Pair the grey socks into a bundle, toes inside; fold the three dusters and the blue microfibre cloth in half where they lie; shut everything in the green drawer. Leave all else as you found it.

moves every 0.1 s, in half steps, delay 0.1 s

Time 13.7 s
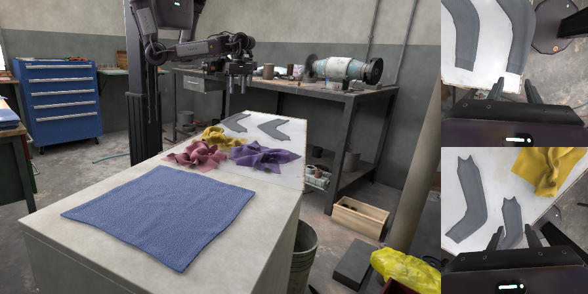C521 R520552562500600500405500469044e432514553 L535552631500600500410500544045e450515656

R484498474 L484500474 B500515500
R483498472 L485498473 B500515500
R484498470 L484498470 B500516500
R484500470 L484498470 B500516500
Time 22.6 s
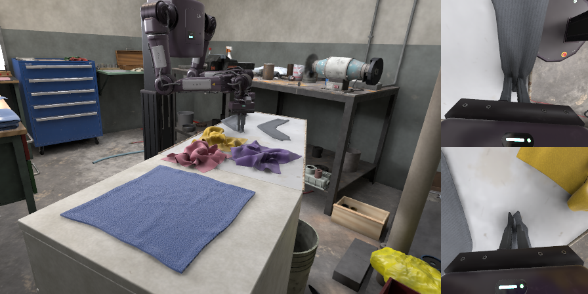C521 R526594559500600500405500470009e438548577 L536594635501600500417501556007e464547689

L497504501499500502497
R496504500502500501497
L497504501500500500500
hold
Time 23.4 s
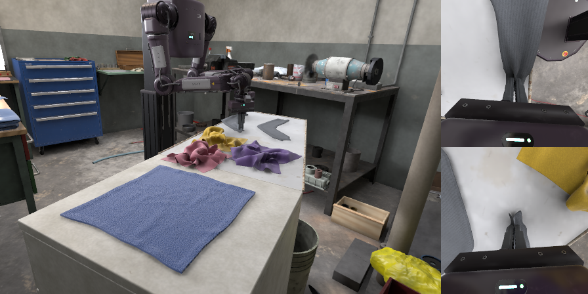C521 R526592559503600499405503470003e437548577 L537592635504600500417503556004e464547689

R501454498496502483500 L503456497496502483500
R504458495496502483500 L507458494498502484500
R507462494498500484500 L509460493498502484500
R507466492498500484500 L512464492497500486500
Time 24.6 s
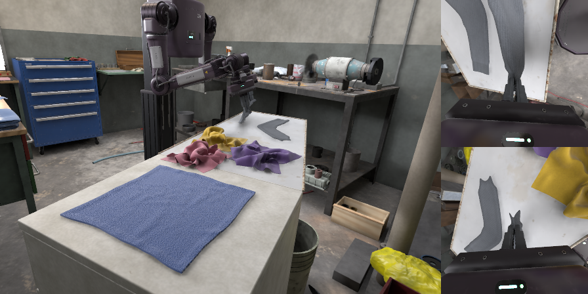C521 R533570553532594493408530473003e433548579 L546570628533594493424530558004e477546701

R526478478498502488500 L530478478497502490500
R527480476500502489500 L533480476498502488500
R528482477499502491500 L535482475500502489500
R531484476497502490500 L536484473499502491500
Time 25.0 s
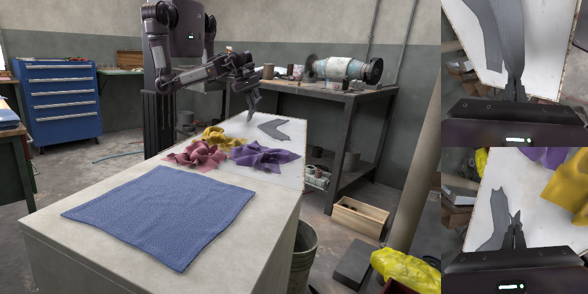C521 R539566548539592492411536474003e438548581 L553566623540591492428537559004e485546699

R532484472497502490500 L539484472497502490500
R535486471499502491500 L540486470497502490500
R534488473499502491500 L539488472499502491500
R519494484498500493500 L524494483
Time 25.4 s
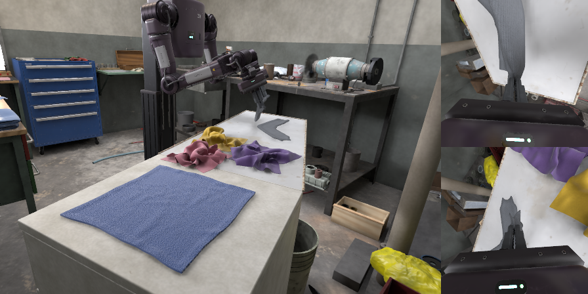C521 R547563541545589490413542474003e445546582 L562563616546589490431542559004e494546695

L504498495499500497500
L496498500
hold
hold
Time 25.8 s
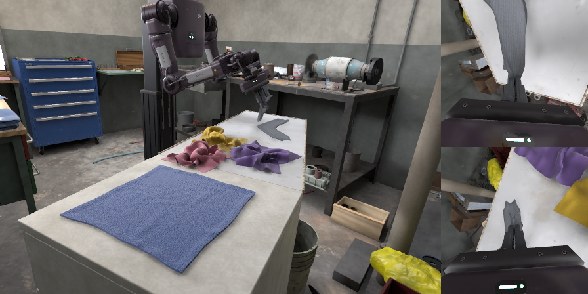C521 R548562540547588490414543474003e447546583 L564562615547588490432543559004e497545694

hold
L500498500
hold
hold
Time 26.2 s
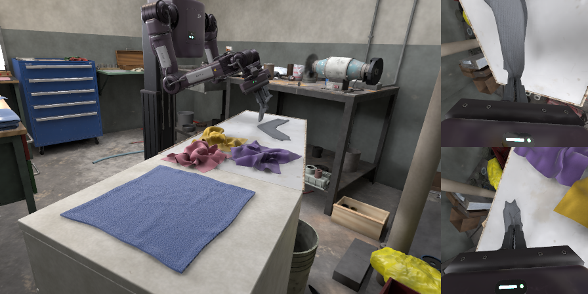C521 R549563540547588490414543474003e447546582 L565562615547588490432543559004e497545694

hold
hold
hold
hold
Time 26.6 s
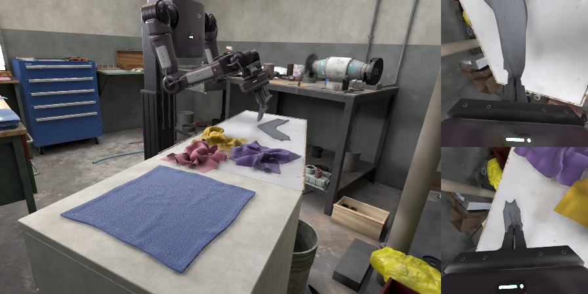C521 R549562540547588490414543474003e447546582 L564562615547588490432543559004e497545694

hold
hold
hold
hold
R500510500 L498510499
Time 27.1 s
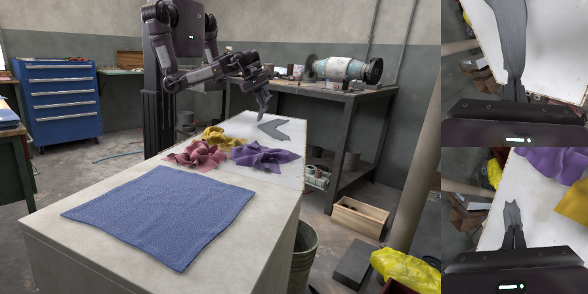C521 R549562540547588490414543474003e447546582 L564562615547588490432543559004e497545694

R500520500 L500522500
R503526499 L502526501
R504526500 L504526500
R509526499500500504500 L512526498500500504500
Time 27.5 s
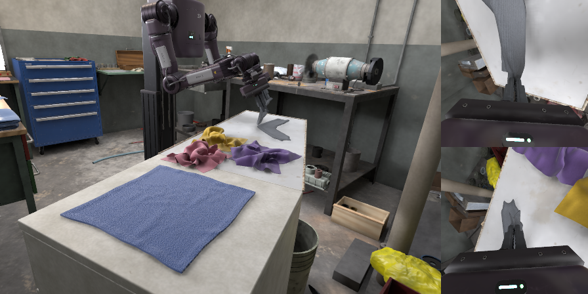C521 R549567540547588490414543474003e446546584 L565567615547588490432543559004e498544696

R516526498502500512500 L517526496502500512500
R524526494504500512500 L522526494503500514500
R529526492504500512500 L528526494502500512500
R530526495502500512500 L530526495502500512500
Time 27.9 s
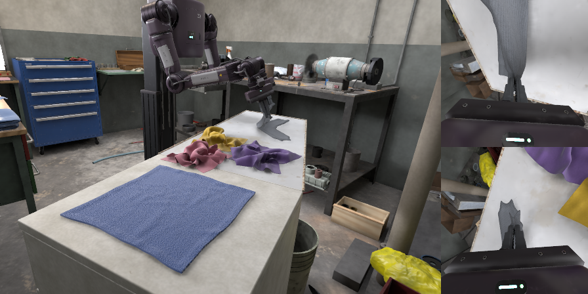C521 R554574539540591492410537475003e451545581 L570573614540591492429536560004e497546690

R529524496502500512500 L529526496502500512500
R527524496502500512500 L529524496502500512500
R526526495502500512500 L527526496502500512500
R526528495502500512500 L524528494504500512500
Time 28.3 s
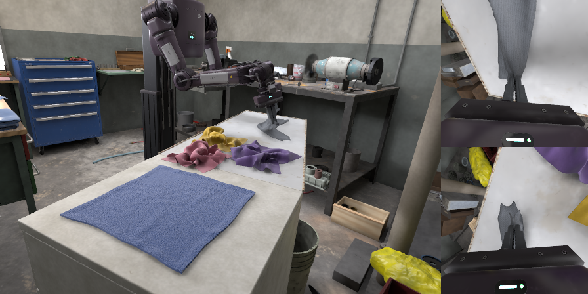C521 R561580537531595493407528475003e460541576 L577580612531595493426528560004e498546681

R526526495502500512500 L524528494504500512500
R521524495502500512500 L521524495502500512500
R516524498504500512500 L518522498502500512500
R513522499502500512500 L515522500503500514500
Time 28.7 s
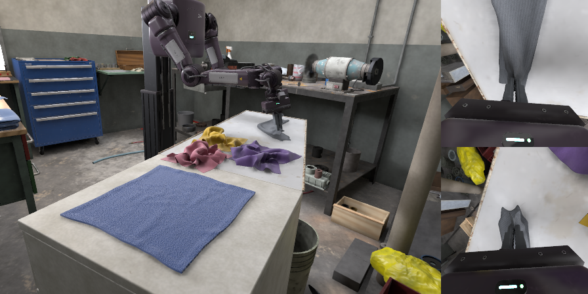C521 R566586536522598495405520476003e469535572 L582586611521598495423520561004e503544673

R512518498500500511500 L512520498502500516500
R510518497503500510500 L507518498502500516500
R507516498503500510500 L506516500504500517500
R502514501501500509500 L504514500504500517500
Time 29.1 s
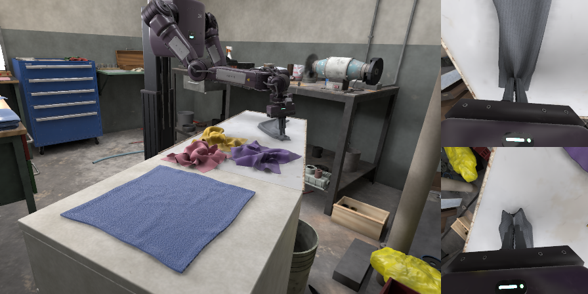C521 R569591535513599498404512476003e477528569 L585591611509600498422508562004e507540666

R500510500501500509500 L502512501503500514500
R498506499 L498506499501500509500
hold
hold
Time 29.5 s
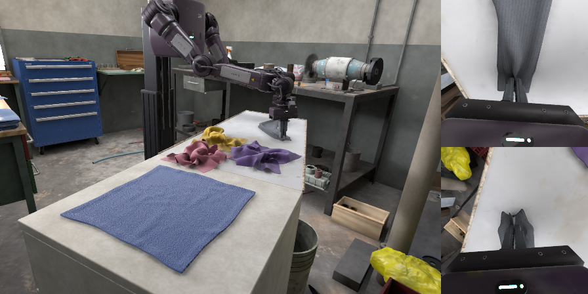C521 R570593535508600498403508476003e481523567 L586593610500600500421500562004e511537662

hold
R496498500500500500536 L499500502500500500536
hold
L497498501
hold
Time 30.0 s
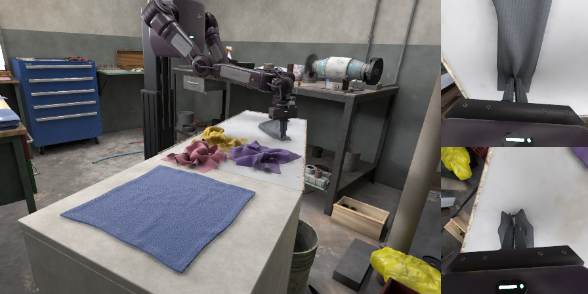C521 R570593535508600498403508476003e481523567 L586593610500600500421500562004e512537662

hold
hold
hold
hold
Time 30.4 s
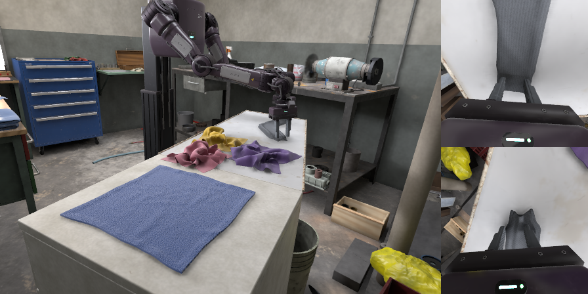C521 R570593535508600498403508476039e481523567 L586593610500600500421500562040e511537662

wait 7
R496486500499492502500 L497488501500494500500
R496472500497482501500 L499476504500488500500
R496460499496478499500 L499462504500486500500
R494460500497478501500 L496452505500486500500
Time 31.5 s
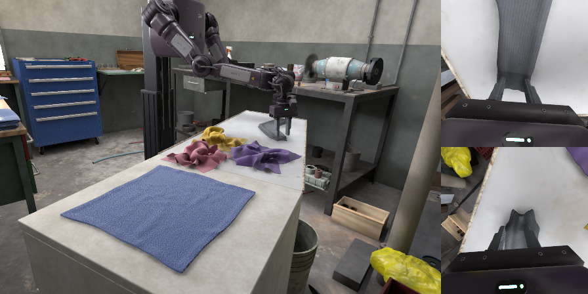C521 R570590535507600498405506470039e481524567 L586591611500600500419500558040e511537661

R496468500497474501500 L496450505500484500500
R498480499497470501500 L497456507500484500500
R496490499497468501500 L499462508497480497500
R496490499497466501500 L497470507493476495500
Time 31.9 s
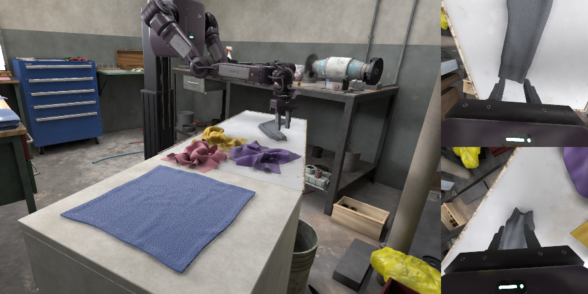C521 R570584535507600497413505451039e479525566 L586581612500600500412500548040e510537660

R496490499497466501500 L492474510493472495500
R498490499498466499500 L491472512492472493500
R497492501498466499500 L489474511492472493500
R497492501497468501500 L489476511491472494500
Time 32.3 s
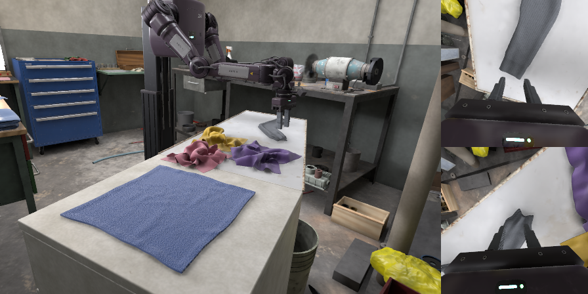C521 R570582534508600497429503430039e479525565 L585575614505600495405506529040e506540661

R497492501497468501500 L487476512491472494500
R497492501497466501500 L485476516491472494500
R496494500497466501500 L485478518491472494500
R496494499497468501500 L483480517491470494500
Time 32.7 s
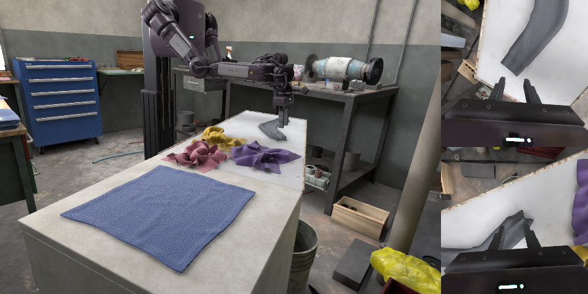C521 R570581535507600497449501414039e479525564 L582569617511599489401512507040e500542664

R498494499497468501500 L480480518492472493500
R498494499497466501500 L479482520492472493500
R498496499498466499500 L477484519491472494500
R497496501498468499500 L477486521491472494500
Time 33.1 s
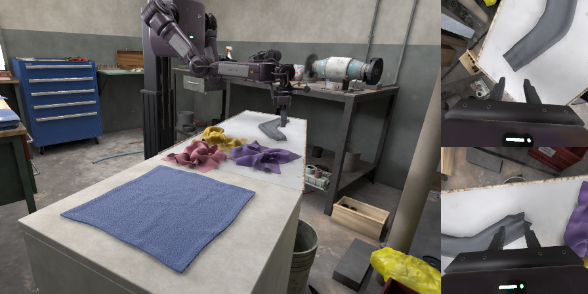C521 R570580534507600497476499403039e479524562 L578565621520597486403517481040e493546670

R497496501497468501500 L474488522491472494500
R498494499497466501500 L474490522491472494500
R498496499497466501500 L473494524491472494500
R497498501497468501500 L473496524493474495500
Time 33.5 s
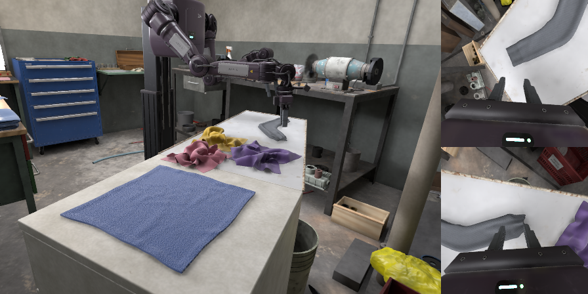C521 R570580534507600497498497400039e479523561 L574563625526595484409519462040e488548676

R497498501497468501500 L482498514495484496500
R498496499498468499500
R498498499500480500500
L498498499
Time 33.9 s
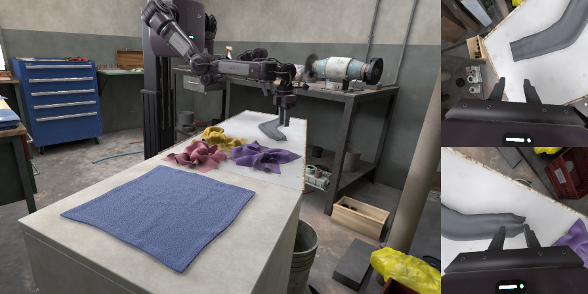C521 R570579534508600497523495403039e480522560 L570562629531594484416520450040e483548682

hold
hold
hold
hold
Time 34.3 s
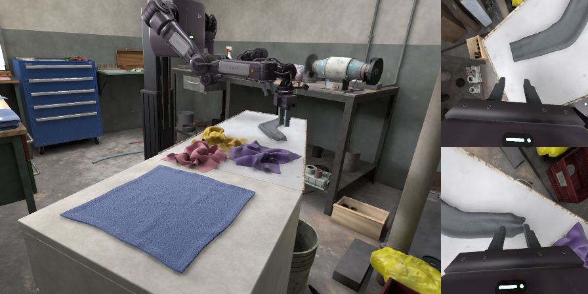C521 R570580534507600497526496403039e480522560 L570562629531594484415519450040e483548682

hold
R497496501
hold
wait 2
R488514502501502503495
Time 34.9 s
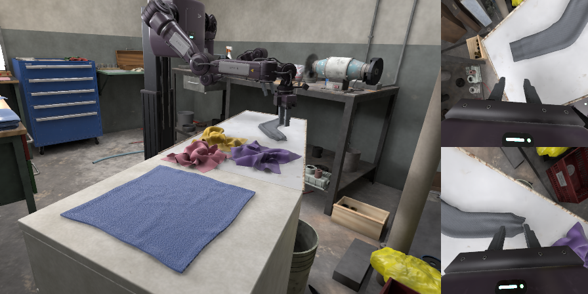C521 R570579534507600497526496403039e480522560 L570562629531594484415519450040e483548682

R480530501502506505500
R478534500502508507500
R481528499502510505500
R487524501502510505500
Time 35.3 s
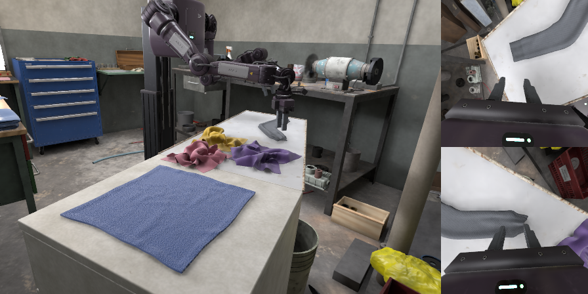C521 R567585534504600498522498403039e479522560 L570562629531594484415519450040e483548682

R488522502502508505500
R493520502
R497518501
R497514501500500500500
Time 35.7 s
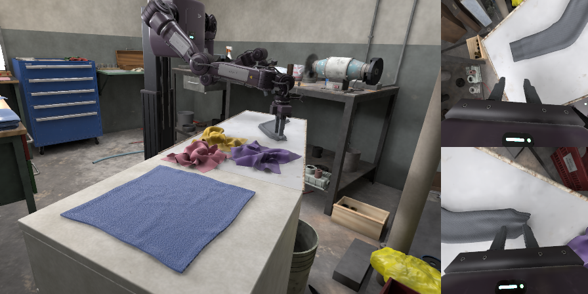C521 R565591534500600500517500401034e480521559 L570562629531594484415519450040e483548682

R497512501
R496510500
R497506501500500500500
hold
